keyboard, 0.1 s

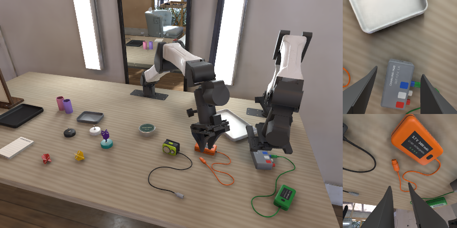R 117 500 614, 20 89 -41, 87 3 49, 29. L 315 501 657, 0 97 25, 100 2 -7, 75. Camera 560, 0 52 86, 100 -1 0

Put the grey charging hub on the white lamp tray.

R> f2 L> f1
